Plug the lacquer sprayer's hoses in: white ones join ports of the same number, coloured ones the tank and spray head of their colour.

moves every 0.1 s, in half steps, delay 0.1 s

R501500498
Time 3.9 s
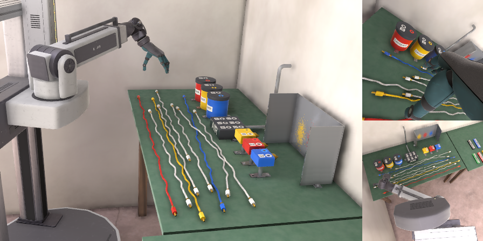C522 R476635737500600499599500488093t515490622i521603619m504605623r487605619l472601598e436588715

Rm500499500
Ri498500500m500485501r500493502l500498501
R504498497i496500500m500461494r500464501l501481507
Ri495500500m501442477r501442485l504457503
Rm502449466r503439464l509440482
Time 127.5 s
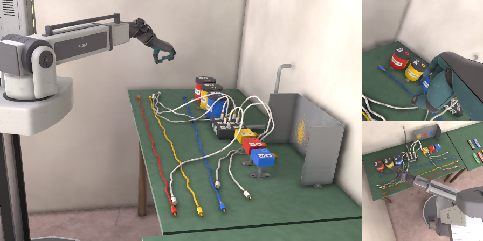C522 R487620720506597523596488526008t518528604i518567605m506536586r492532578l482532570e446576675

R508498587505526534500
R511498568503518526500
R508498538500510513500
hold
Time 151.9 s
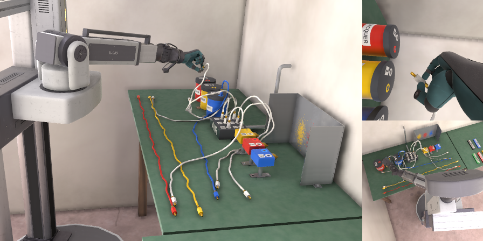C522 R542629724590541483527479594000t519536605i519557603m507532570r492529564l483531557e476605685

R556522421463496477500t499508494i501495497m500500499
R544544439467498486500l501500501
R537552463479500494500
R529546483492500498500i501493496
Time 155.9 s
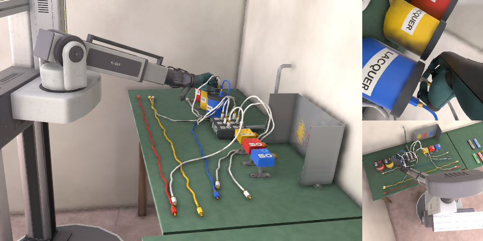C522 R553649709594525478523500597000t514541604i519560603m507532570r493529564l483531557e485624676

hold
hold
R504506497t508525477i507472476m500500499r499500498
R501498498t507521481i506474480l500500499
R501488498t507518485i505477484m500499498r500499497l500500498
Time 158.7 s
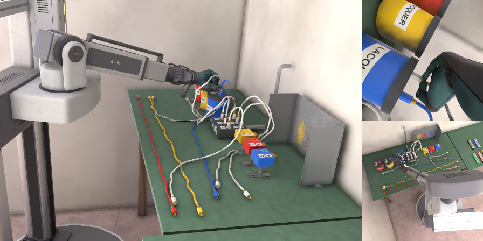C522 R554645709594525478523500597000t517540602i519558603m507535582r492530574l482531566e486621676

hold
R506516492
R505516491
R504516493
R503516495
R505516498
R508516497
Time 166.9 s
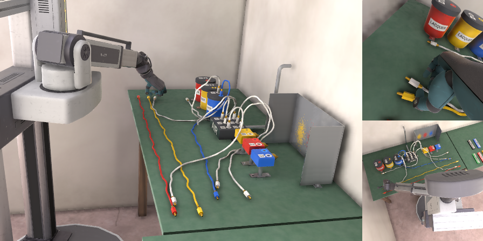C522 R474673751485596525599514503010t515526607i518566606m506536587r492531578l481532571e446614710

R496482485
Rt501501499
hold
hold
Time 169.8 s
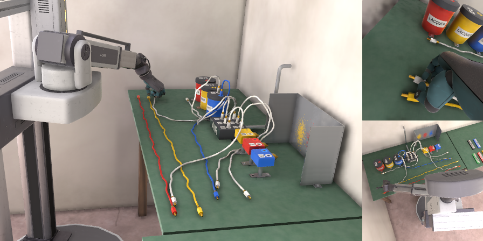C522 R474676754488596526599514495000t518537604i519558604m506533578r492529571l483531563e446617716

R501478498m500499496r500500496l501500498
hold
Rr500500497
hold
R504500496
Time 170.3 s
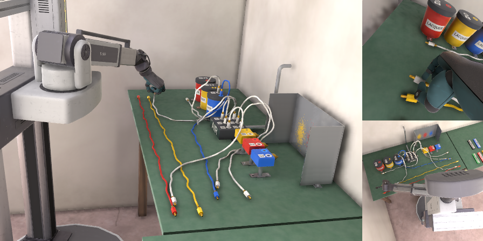C522 R474673754488596526599514495000t518537604i519558604m507532574r492529568l483531560e446615716

R518504487
R533512479
R537520476
R531526478
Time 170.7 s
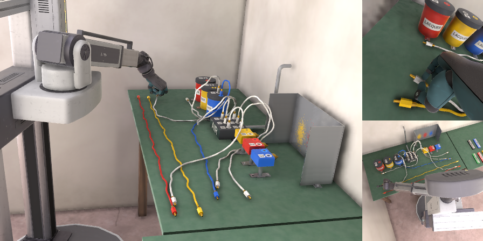C522 R480676751488596526599514495000t518537604i519558604m507532574r492529567l483531560e450618713

R518526487
R508524493
R503514499
Rt500504497l501500500
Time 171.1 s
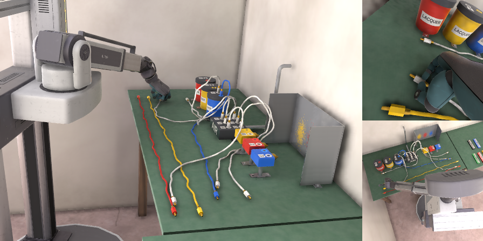C522 R482680749488596526599514495000t518537603i519559604m507532574r492529567l483531560e452621711

R501502498t500505497i501495498m500500498r500500497l501500499
Rt500506497i501494498m500500497l501500498
Rt500507496i501493497r500500497
Rm500500498r499500497
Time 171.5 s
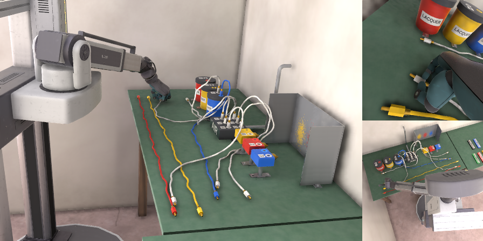C522 R482680749488596526599514495000t519537603i519559604m507533572r492529566l483531558e452621711

Rt501508495i502492496m500500498l500500499
Rt500506497i501494497m500500499
Rt500502499i500498499m500500501r501500500
Rt500499500i499500500r501500501l501500501
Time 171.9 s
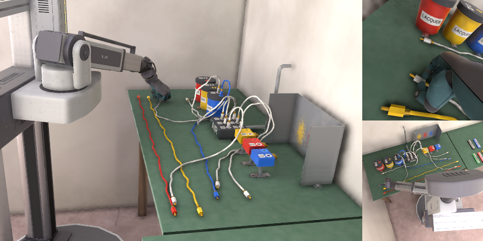C522 R482680749488596526599514495000t519537603i519559605m507532571r493529564l483531557e452622711

Ri500501500
Rt500498500i500501500
Rt500498500i500502500
Rt500495502i499504501
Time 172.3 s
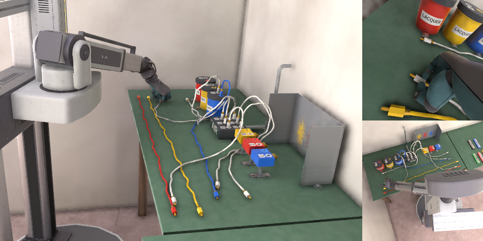C522 R482681749488596526599514495000t519535603i519561604m507533572r493529565l483530558e452622711

Rt499493501i498509502m500500504r499500503l500500504
Ri499507501m500500507r499501506l500501508
Rt499497500i500503500m500503511l500501506
R501496498
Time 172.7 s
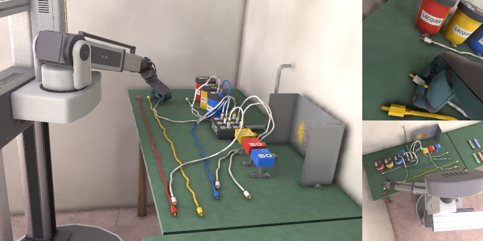C522 R482681749488596526599514495007t518528604i518568606m507533579r492529571l483531563e452622711

R501482498m500502506r499501503l500500502
R500468496m500501503r499501503l500500502
R497464487m500501503r499501503l500500502
R494466481r500501503l500501502
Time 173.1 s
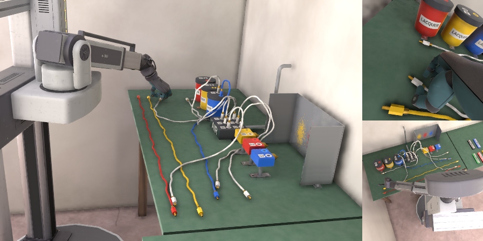C522 R481675749488596526599514495008t518528604i518567605m507535585r491530575l482531566e451617710

R492470476r500501503l500501502
R490476475l500501502
R495486484l500501504
hold
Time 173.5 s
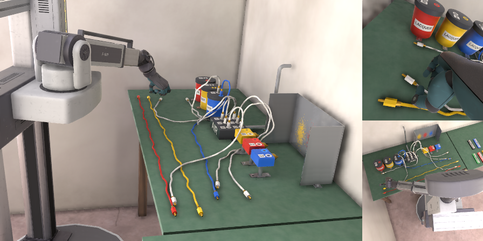C522 R479670744488596526599514495008t518528604i518567605m507536586r491531577l482532568e450613706

hold
hold
R506514514501512503500
R511530528501522507500
R510540525501522507500
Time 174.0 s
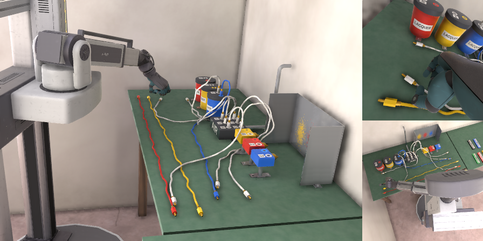C522 R480673747488595527598515489008t518528604i518567605m507536586r491532578l482532570e451615711

R506542514502518505500
R503532504
R501522498
R501512498
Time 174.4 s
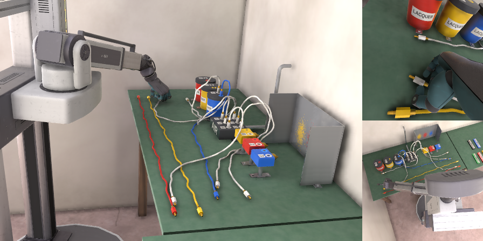C522 R481681750488595529596519480008t518528604i518566605m507536586r491532578l482532570e452621714

hold
Ri499501501
Ri499502502
Rt499502500i499500502
Rt500505500i500497501
Rt500505500
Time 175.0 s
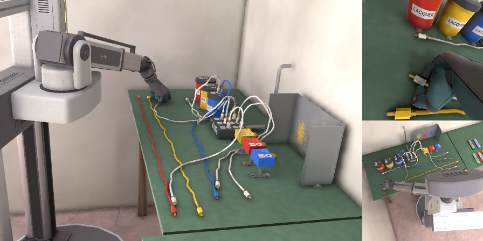C522 R481681750488595529596518480005t517530604i518564604m507536586r491532578l482532570e452622715

Rt500504500i500496501
Ri500496501
Rt500502500i501496500
Rt500499499i500499500
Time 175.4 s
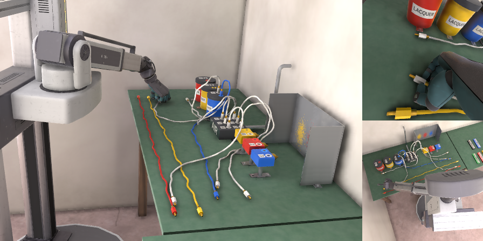C522 R481682750488595529596518480000t517533605i519559604m507536586r491532578l482532570e452622715

R501500498t500502498i500498499m500500499r500499498l501500499
Rt501506496i501495497m500498496r500499496l501499496
Ri501494497
R501498498i501493497m500498496r500499496l502499496
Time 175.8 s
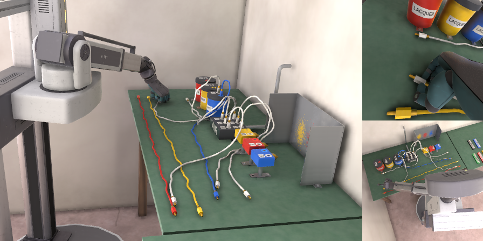C522 R481682750488595529596519480000t518535603i519559603m507535584r491531576l482532567e452622715

R501490498t500503499i501496499m500498496r500499496l502500496
R501482498m500499496r500499496l501500496
R501476498m500499496r500499496l500499497
R501474498t499502498m500499496r500499496l500500497
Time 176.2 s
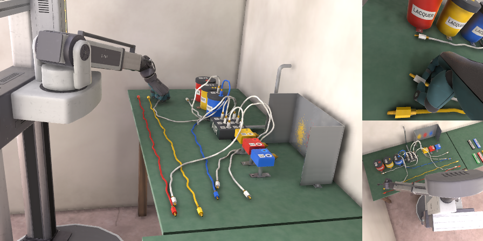C522 R481679750488595529596519480000t518535604i519558604m507533579r492530572l484531562e451619714

R503468499m500499496r500499496
R503466499
R502478496m500501498r500500497
R502492496
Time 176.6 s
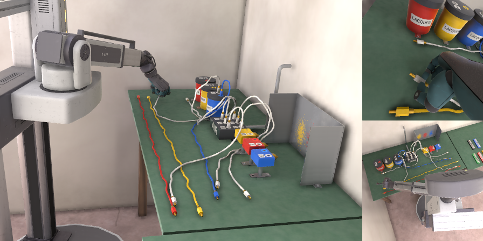C522 R481673750488595529596519480000t518536604i520558604m507532575r492529568l483531559e451614714

hold
hold
R501518498
R501536498
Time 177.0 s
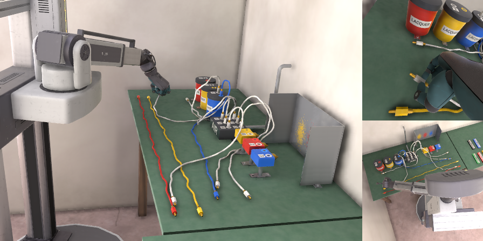C522 R481676750488595529596519480000t518536604i520558604m507533574r492529568l483531559e451616714

R501536498
R503526499
R501514498
hold
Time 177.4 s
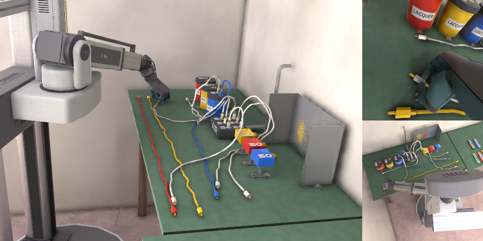C522 R481681750488595529596519480000t518536604i520558604m507533574r492529568l483531559e452621715

hold
hold
Rt500501499i500499499
Rt500499500i500500499r500500501
Ri500501500r500500501
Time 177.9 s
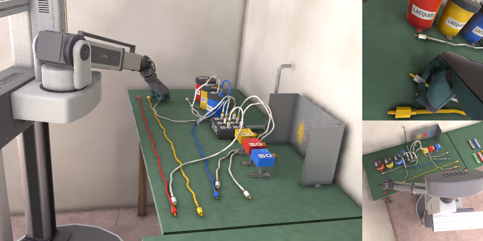C522 R481681750488595529596519480000t518535604i519558604m507533574r492529568l483531559e451621715

Rt500499500r500500499
Rt500499500i500501501r500500499
Rt500498500i500502501
Rt500495500i499505501m500500501r499500500
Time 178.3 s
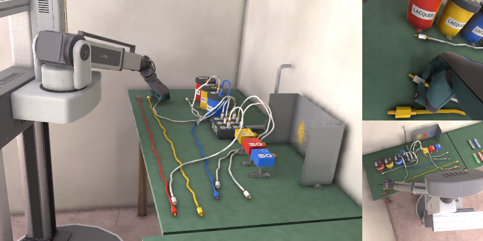C522 R481681750488595529596519480000t518534604i520559604m507533574r492529568l483531559e451621715

Rt500493501i499507501m500501506r500500503l499501504
Rt500496500i499506501m500502508r500502505l499501505
Rm499502508r500502505l499500507
Ri499501500m499502507r500502506l500500505
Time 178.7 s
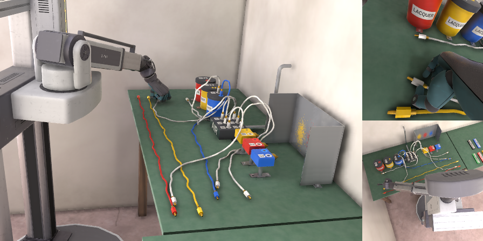C522 R481681750488595529596519480007t518528605i518566605m507535582r492530573l482532564e451621715

hold
R503488499500498500500t499500500l500501502
R503472499500490500500l500501504
R497456496502482501500m500501501r499500501
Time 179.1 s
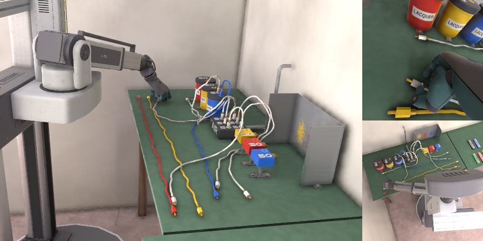C522 R481678750487595528597519483008t518528604i518567605m506536586r492531577l482532568e452619714

R489446495502474501500
R473454495500468500500
R454476494500464500500
R443492494500466500500
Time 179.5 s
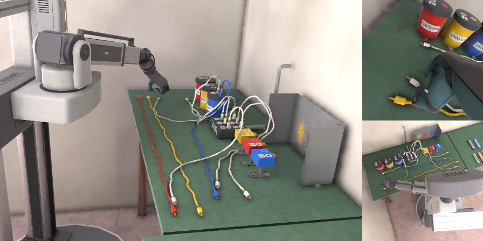C522 R475669749481595525598519505008t517528604i518567605m506536586r491531578l482532570e449611708

R441500493502472501500
R456502494502480501500
R479500496
hold
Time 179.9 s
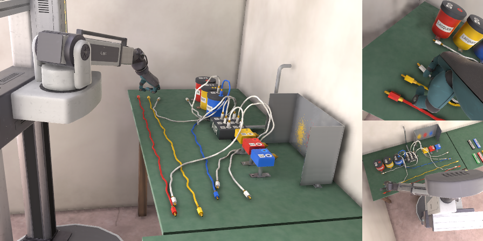C522 R465669748477595522596518520008t517528604i518567605m506536586r491531578l482532570e443611704

hold
R502500496
hold
hold
hold
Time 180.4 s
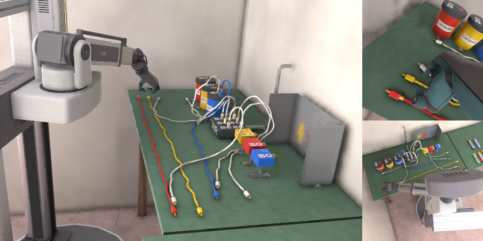C522 R465670748477595522596519520008t517528604i518567605m506536586r491531578l482532570e443611704

R502500496
hold
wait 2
R505516516
R507534530499502502500
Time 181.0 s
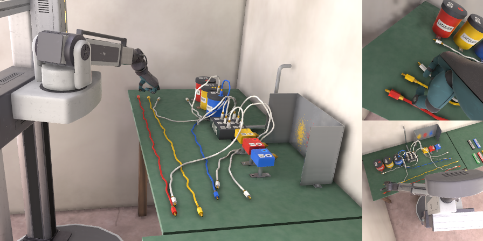C522 R465671749477595522596519520008t517528604i518567605m506536586r491531578l482532570e443613706

R506542528
R505542516
R504534506
R502524501
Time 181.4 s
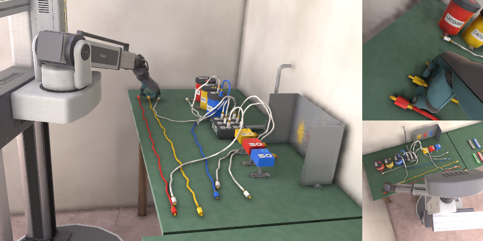C522 R466680754476595522596520519008t517528604i518567605m506536586r491531578l482532570e445620711

R501510498
hold
R499504497
Ri499502502
Rt500502500i499500502
Rt500505500i500497501
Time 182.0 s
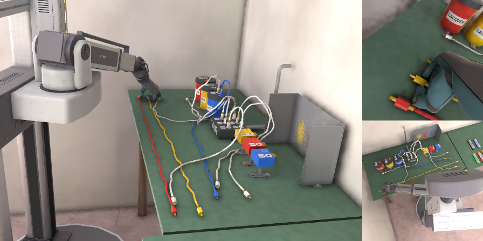C522 R467681754477595522596519519007t517528604i518565604m506536586r491531578l482532570e445621711

hold
Rt500504499i500496500
Rt500503499i500496500
Rt500502500i500496500
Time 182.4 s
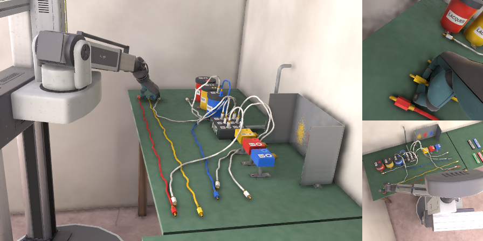C522 R466682754477595522596519519000t517534604i519560603m506536586r491531578l482532570e445622711

Rt500498500i500500501
Rt500501498i500498499m500499499r500499498l501500499
Rt501505497i501496498m500498496r501499496l501499496
Rt501507497i501494497l502499496
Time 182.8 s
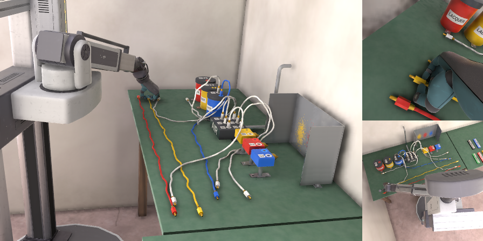C522 R466682754477595522596519519000t518534603i519559603m506535584r491531576l482532568e445622711

R501498498m500498496r500499496l502499496
R501490498t500507497i501494497m500498496r500499496l502500496
R501482498t500504498i501496499m500499496r500499496l501499496
R501476498t500502499i500498500m501499496r500499496l501499496
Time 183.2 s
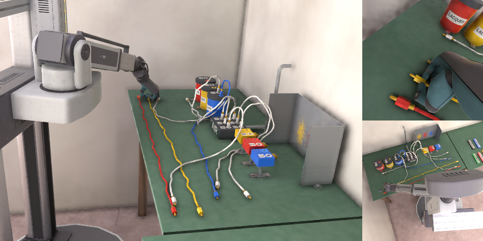C522 R466680754477595522596520519000t518535604i519558603m506533580r492530573l484531563e445620711

R503472499t500502498m501499496r500499496l500500497
R503468499i500497499m500499496r500499496
R501468498r500500496
R501476498
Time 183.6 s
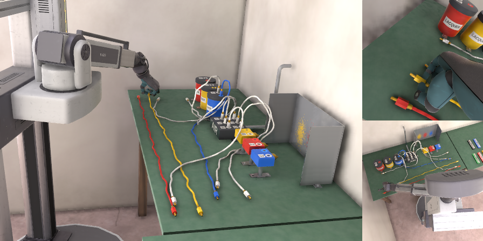C522 R466673754477595522596520519000t518536604i519558604m507532575r492529568l483531560e445615711

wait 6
R503498499
hold
hold
hold
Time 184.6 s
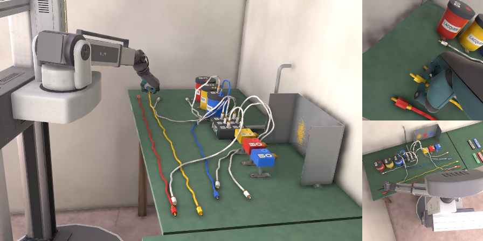C522 R466673754476595522596520519000t518536604i519558604m507532575r492529568l483531559e445614711

R504458497502492487500t500504497i501495496m500500498r500500497
R511418496504480475500t500505497i501493496m500500497l501500499
R530402493503474463500t500506496i501493495r500500496
R553404493499470453500t500508495i501492496m500500497l501500499
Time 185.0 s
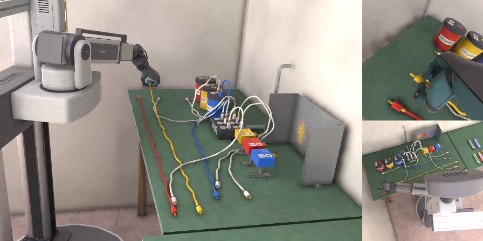C522 R470659753490597521595503531000t518536604i519557603m507532573r492529566l483531558e442605707

R566410493495468448500t501510494i502491495l500500499
R569422492490470448500t500511492i502489493r500500497
R572434490486472448500t501513491i503488492m500500499
R576442487482474446500t501514490i502487491
